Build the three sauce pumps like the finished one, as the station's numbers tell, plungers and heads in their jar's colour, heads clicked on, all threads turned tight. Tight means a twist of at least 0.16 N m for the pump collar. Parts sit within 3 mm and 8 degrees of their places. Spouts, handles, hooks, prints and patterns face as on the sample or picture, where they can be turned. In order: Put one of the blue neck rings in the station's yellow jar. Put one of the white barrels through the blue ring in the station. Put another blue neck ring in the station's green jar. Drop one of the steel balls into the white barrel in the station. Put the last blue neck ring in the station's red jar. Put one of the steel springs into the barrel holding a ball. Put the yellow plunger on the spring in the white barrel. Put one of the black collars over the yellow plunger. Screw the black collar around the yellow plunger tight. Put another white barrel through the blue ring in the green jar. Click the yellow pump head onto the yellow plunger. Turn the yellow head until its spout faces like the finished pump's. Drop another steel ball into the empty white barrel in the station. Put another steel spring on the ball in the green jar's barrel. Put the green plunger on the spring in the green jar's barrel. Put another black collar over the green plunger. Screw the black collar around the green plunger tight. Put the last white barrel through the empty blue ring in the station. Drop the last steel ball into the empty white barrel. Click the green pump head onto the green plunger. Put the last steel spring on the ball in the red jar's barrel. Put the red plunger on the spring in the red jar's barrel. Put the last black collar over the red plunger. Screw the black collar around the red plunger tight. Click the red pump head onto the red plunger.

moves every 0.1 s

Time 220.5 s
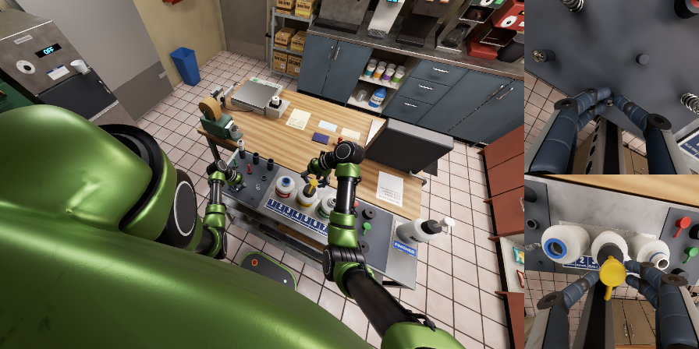C560 R557673339505600499597494476039t500472646i512529647m488528647e560648256 L465728357498600500600502508005t500511646i512491647m488488647e457657271

R501487498i500511500 L500498499t500496498i500502499m500503499
R504479495500503500500 L500494499t500493496i500504497m500505497
R509475490500506500500 L501486497t500491496i500504497m500507497
R521482479500509501500 L508477488t500493497i500503498m500506497
R532493468500511501500 L517469477m500507498
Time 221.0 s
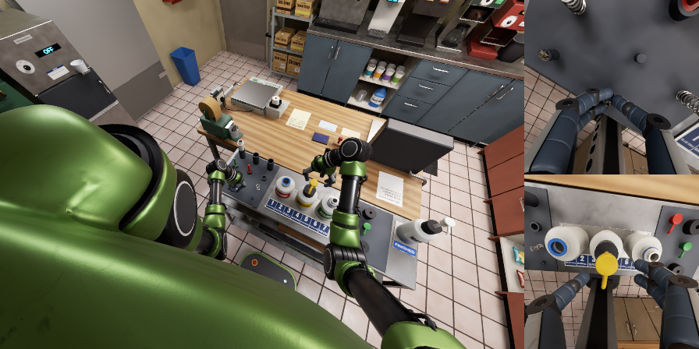C560 R560666337505600499596495471062t500460646i512539647m488539647e562648255 L466725356498600499600502508001t500509645i512493646m488488647e458657269

R541506459500513501500 L529467466
R546514455500513500500 L538468458
R547520454500512500500 L545472455t500494498i500503499m500508497
R547523455500510500500 L548474456t500493497m500509496
R546525456500509500500 L551476459i500504499
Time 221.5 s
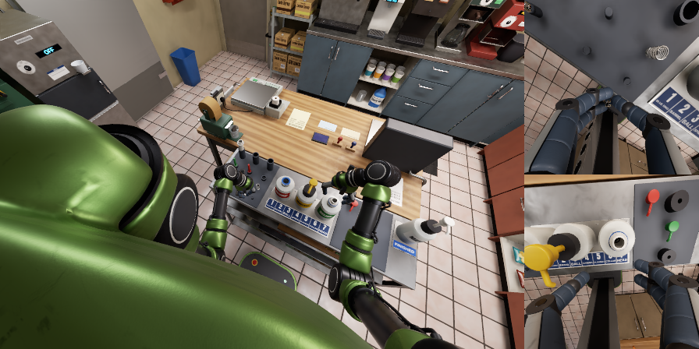C560 R578672320504600498589496455063t500460646i512540647m488540647e564653241 L481712341498600500600502508001t500508645i512493646m488488647e456656254

R545527457500508500500 L553477461
R544529457500506500500 L555478464500500499500t500493497
R543530458501504500500 L557479467
R543531458501505500500 L559479470
R543533458500506500500 L561480473
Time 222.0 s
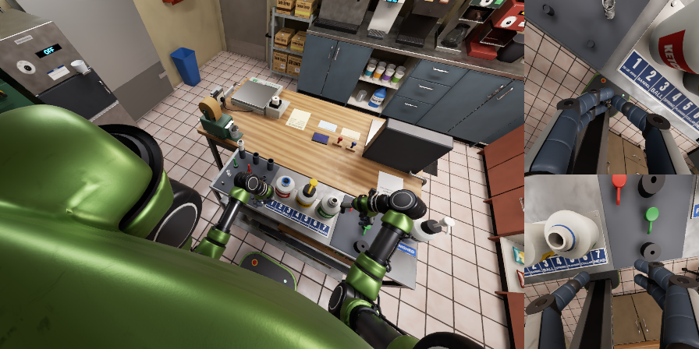C560 R597684302502600499585497447063t500460646i512540647m488540647e563656228 L504703327498600500600502508000t500508645i512494646m488488647e447655249

R542535459500505500500 L563480477
R541537461500504500500 L565480480
R538541462500503500500 L566481484
R536543465500503500500 L566481487
R530545470500503500500 L566481491
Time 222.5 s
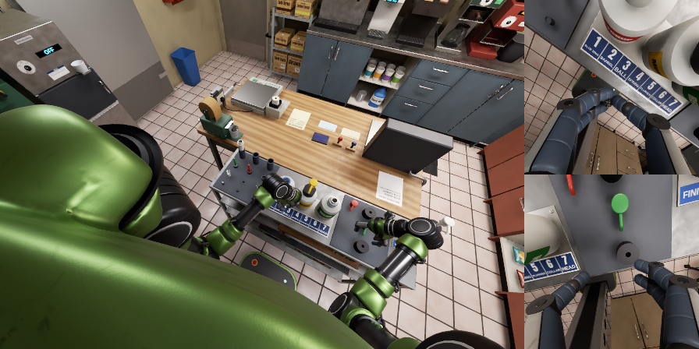C560 R615700286501600499581499442063t500460646i512540647m488540647e562657222 L531695319498600500600502508000t500508645i512494646m488488647e451657262

R523545477500504500500 L566481494
R513537485500504500500 L567482498
R506527492 L567483502
R501515497500502499500 L567484506
L566484510i500502499m500510496
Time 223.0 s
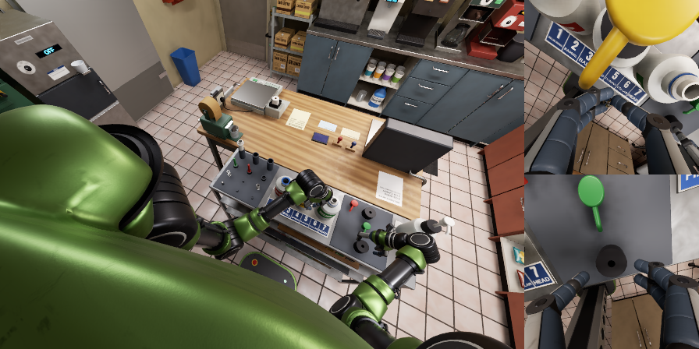C560 R621715280501600499578499438063t500460646i512540647m488540647e562657221 L560688319498600500600502508000t500508645i512494646m488488647e471656276

L564485514
L560488516
R499499499 L548495515
L535503512
L519509508
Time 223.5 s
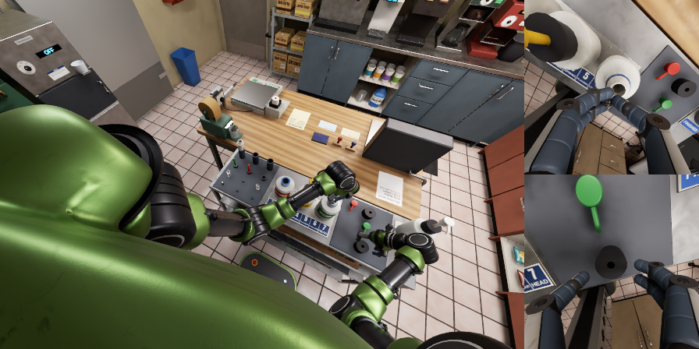C560 R620715280501600499578499438063t500460646i512540647m488540647e562657221 L583685325498600500600502508000t500508645i512494646m488488647e491649285

L507511503t500495498i500501499m500509496
Lt500496499i500501500m500508497
L498504500
hold
L499500500i500501500
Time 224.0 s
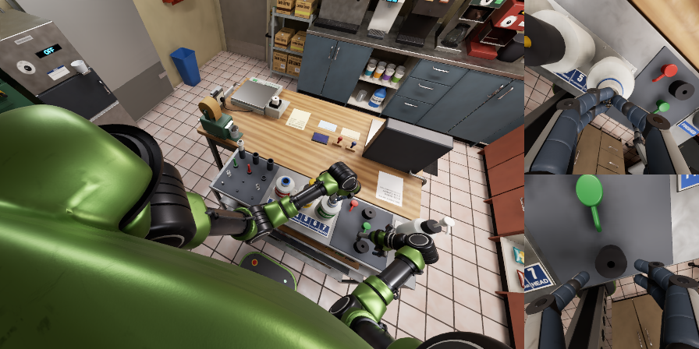C560 R621715280501600499578499438063t500460646i512540647m488540647e562657221 L585688326498600500600502508000t500509645i512494646m488489647e493648286

hold
hold
hold
R498499500
R497499501 L497500500
hold
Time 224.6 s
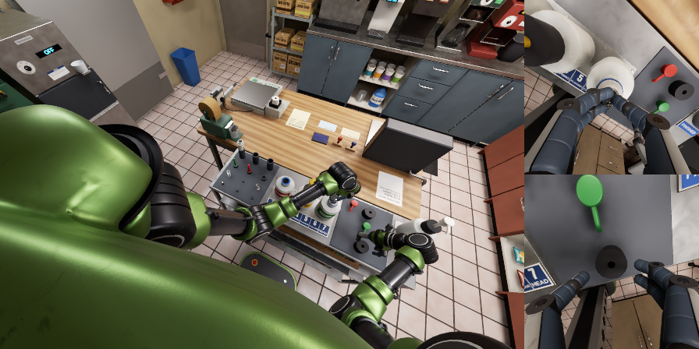C560 R620715280501600499578499438063t500460646i512540647m488540647e562657221 L585688326498600500600502508001t500509645i512494646m488489647e493648286

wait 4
Lt500494498i500502499m500509496
Lm500510496
Lt500493497
hold
Li500502499
R499502500 Lt500495498m500505499
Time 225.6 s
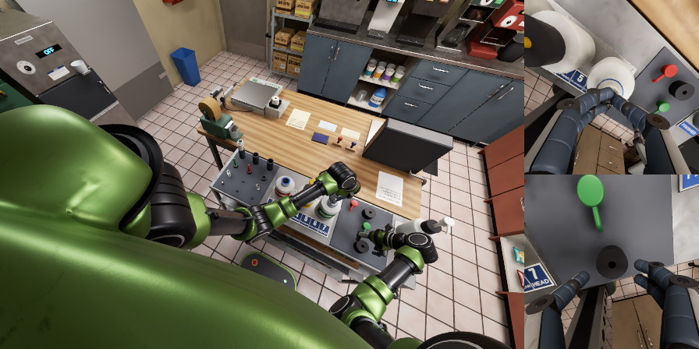C560 R620715280501600499578499438063t500460646i512540647m488540647e562657221 L585688326498600500600502508000t500508645i512494646m488489647e492649286

R499507499 L498499499
R499515499 Lm500505498
R499523499 Lm500506498
R499526500
R499524500
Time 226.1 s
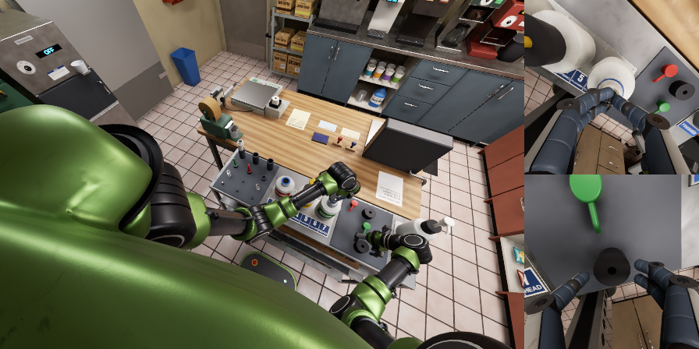C560 R620721280501600499578499437063t500460646i512540647m488540647e562657221 L585688326498600500600502508000t500508645i512494646m488488647e492649286

R499517500 Li500503498m500507497
Lt500494497
hold
hold
hold
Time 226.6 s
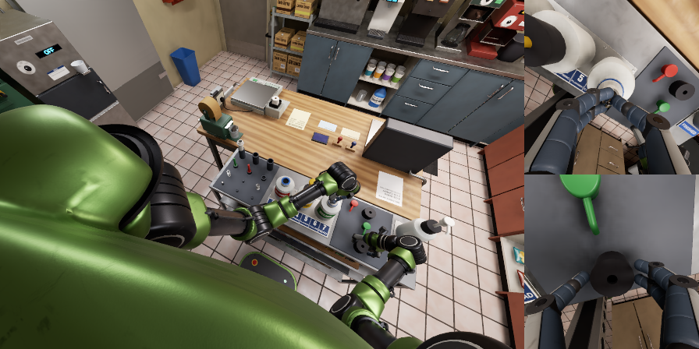C560 R620727280501600499578499438063t500460646i512540647m488540647e563657221 L585688326498600500600502508000t500508645i512494645m488488647e492649286

Lt500497499i500502500m500504499
L499498500t500499500i500501500m500501500
Lt500502500i500499500m500499500
Lt500503500i500497500m500497500
Lt500504500i500495500m500496500
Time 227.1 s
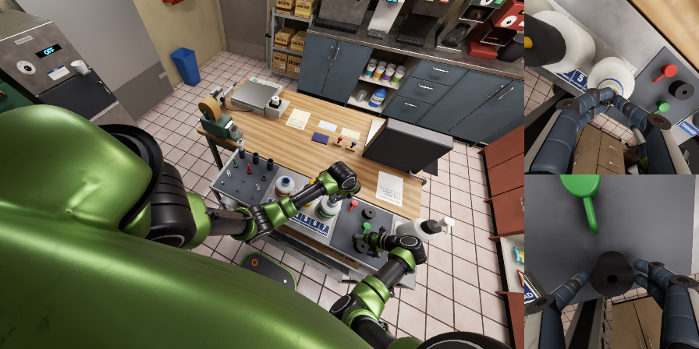C560 R620727280501600499578499438063t500460646i512540647m488540647e563657221 L585688326498600500600502508003t500510645i512494646m488486647e492649286

L498498499t500508500i500490500m500493499
L498493499t500510500i500487500m500491499
L496486498i500490501m500495500
L490475496m500499500
L480466492
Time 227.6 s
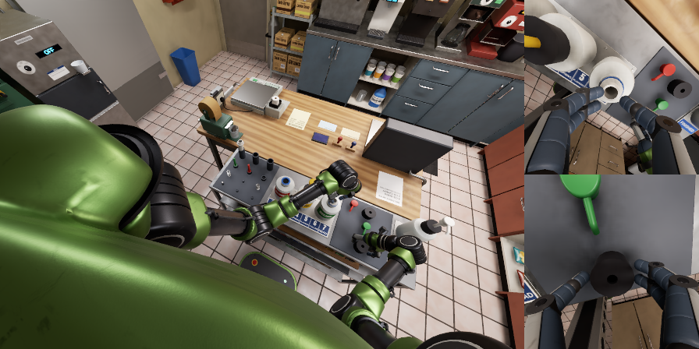C560 R620727280501600499578499438063t500460646i512540647m488540647e563657221 L584684325498600500600501508024t500520645i512480646m488478647e492649286

L464466488500500501500
L449473484
L438484485
L433494488
L432503493
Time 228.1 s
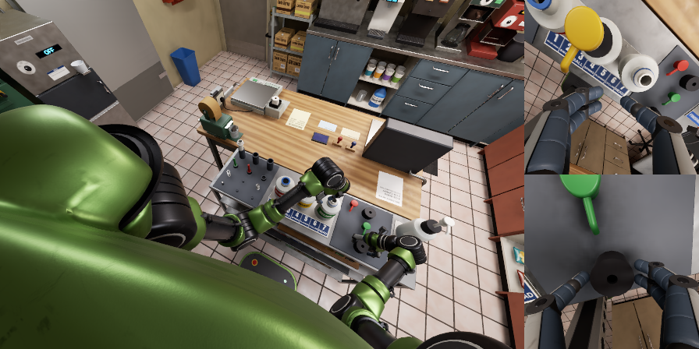C560 R620727280501600499578499438063t500460646i512540647m488540647e563657222 L565674320498600500600502508024t500521645i512480647m488479647e479654280

L432509498500501501500
L432514503500501502500
L434517508
L436520514
L438522519
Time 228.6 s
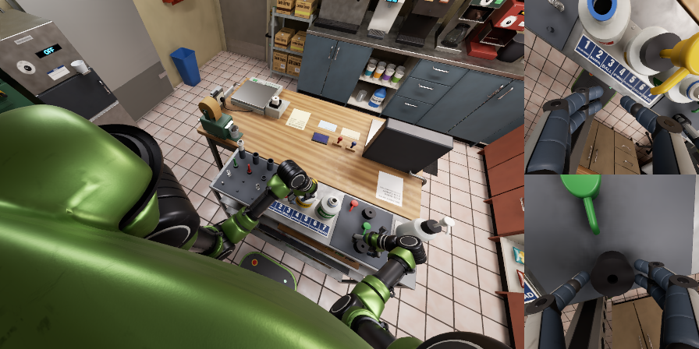C560 R621727280501600499578499438063t500460646i512540647m488540647e563657222 L537680322497600500600503507024t500521645i512480647m488479647e460657270

L441524524500500501500
L444526529
L447527533
L450528537500500502500
L453529540
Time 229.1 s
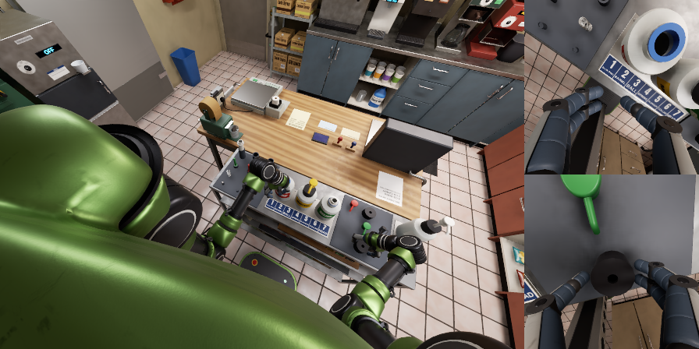C560 R621727281501600499578499438063t500460646i512540647m488540647e563657222 L516690333497600500600503507024t500521645i512480647m488479647e454657263

L457530543
L461531546
L465532547
L470532545501501501500
L476532540
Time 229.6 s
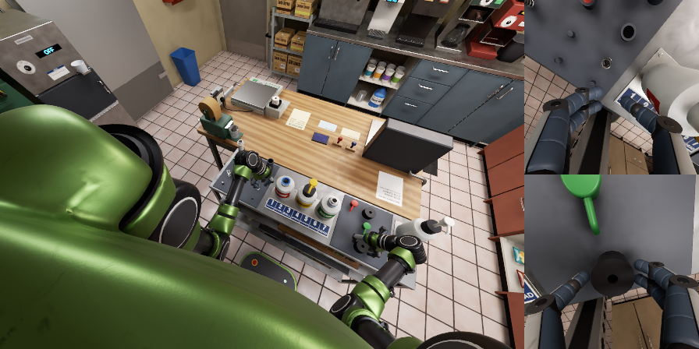C560 R621727280501600499578499438063t500460646i512540647m488540647e563657222 L498704354495600499600505506024t500521645i512480647m488479647e458657271

L485527528
L491522515
L496513505
hold
hold
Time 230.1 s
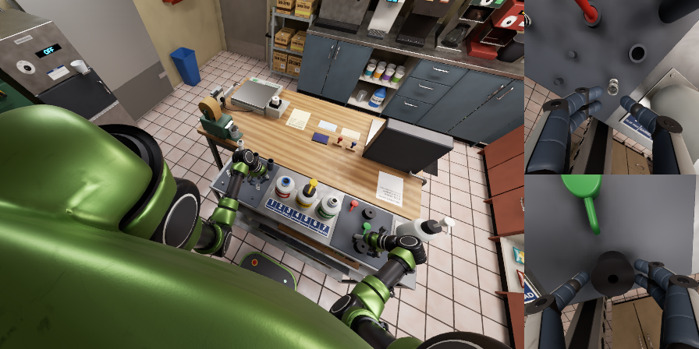C560 R621727280501600499578498438063t500460646i512540647m488540647e563657221 L494713361495600500600505506024t500521645i512480647m488479647e459657276

hold
hold
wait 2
L500499499
L501499499
hold
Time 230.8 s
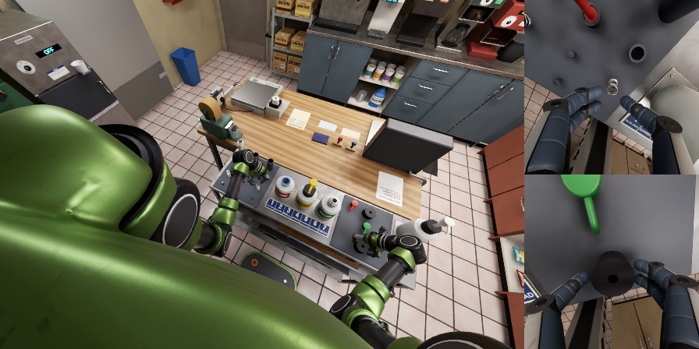C560 R621727280501600499578498438063t500460646i512540647m488540647e563657221 L494713361495600500600505506024t500521645i512480647m488479647e459657276

hold
hold
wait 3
L499506500
L499513500
L499522500
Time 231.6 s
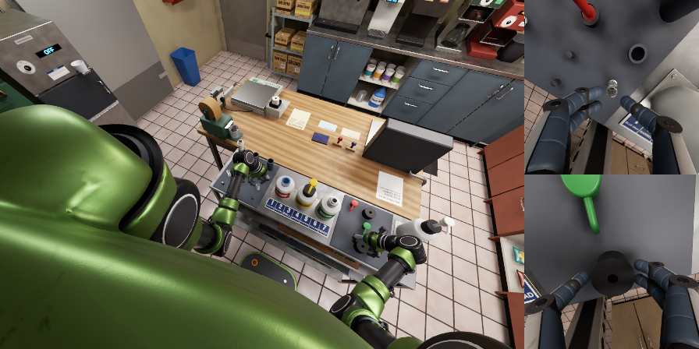C560 R621727280501600499578498438063t500460646i512540647m488540647e563657222 L494715361495600500600505506024t500521645i512480647m488479647e459657276

L499528499
L499527499
L500521499500500500500
L500512499
hold
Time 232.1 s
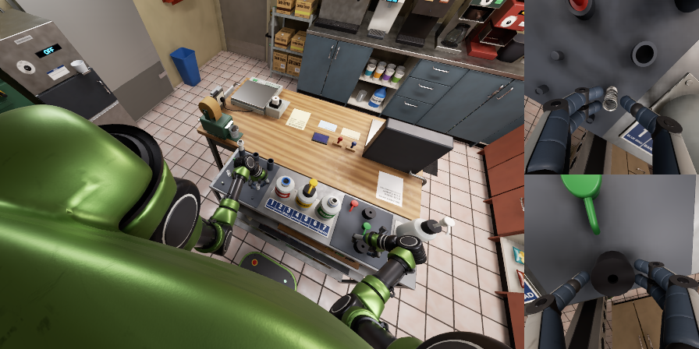C560 R621727280501600499578498438063t500460646i512540647m488540647e563657221 L495725361494600500600506506024t500521645i512480647m488479647e460657277

hold
L499500499
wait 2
Lt500496501i500505500m500505500
L500500500
Lt500496500i500505500m500505500
Lt500494500i500505500m500505500
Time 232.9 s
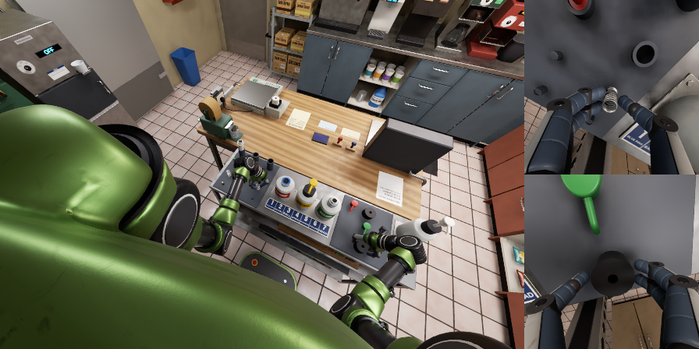C560 R621727280501600499578498438063t500460646i512540647m488540647e563657221 L495725361494600500600506506017t500517646i512484647m488484647e460657277

Lt500494500i500505500m500505500
Lt500499500i500505500m500501500
Lt500497498i500503498m500503498
L499499499t500491496i500507497m500508497
L499494499t500486494i500509496m500511496
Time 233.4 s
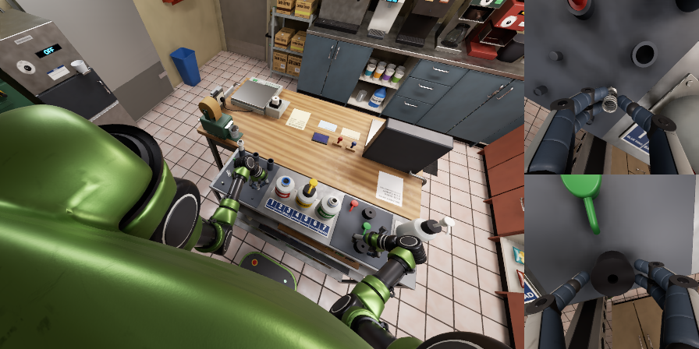C560 R621727280501600499578498438063t500460646i512540647m488540647e563657221 L495725361494600500600506506012t500515645i512487646m488486646e460657277

L499485498t500489495i500507497m500508497
L501470495t500490496i500507497m500508497
L503457490m500509497
L509449479
L515447468t500490496i500508497
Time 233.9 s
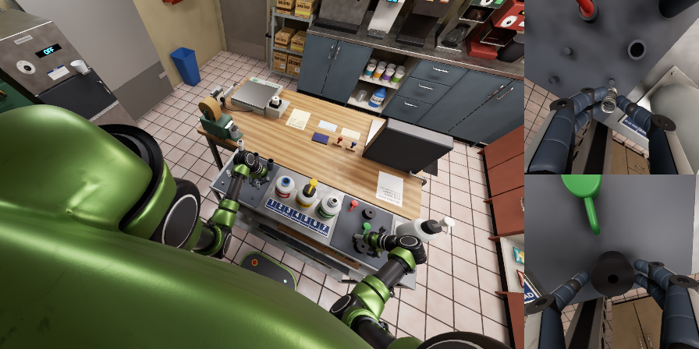C560 R621727280501600499578498438063t500460646i512540647m488540647e563657221 L495715360495600500600505506010t500514645i512487646m488485647e459657274

L522450459t500489496i500509497m500511496
L528454454t500487495i500510496m500512496
L533460452t500487494i500511496m500513495
L537464453
L542468454499500500500
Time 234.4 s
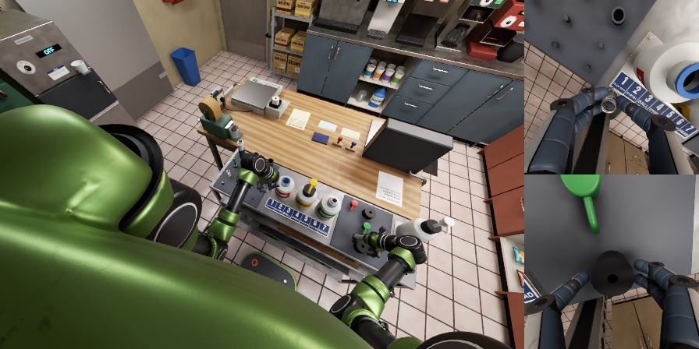C560 R621727280501600499578498438063t500460646i512540647m488540647e563657222 L508694341494600500600506506010t500513644i512487646m488486647e455657264

L546470457
L551472460
L555474464
L559476469
L561478474
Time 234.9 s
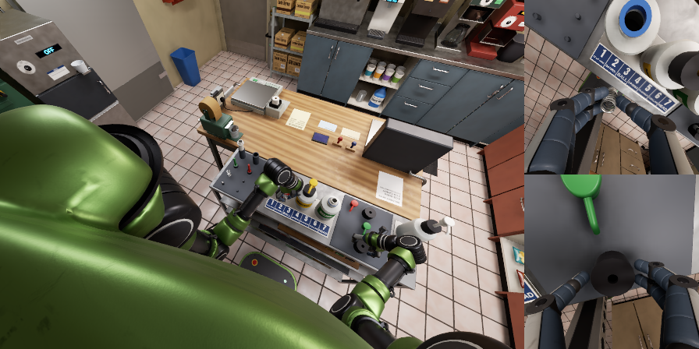C560 R621727281501600499578498438063t500460646i512540647m488540647e563657222 L530682325494600500600506506010t500513644i512487646m488486647e457657268

L564480480
L566482485
L567484491
L568487497
L568490503
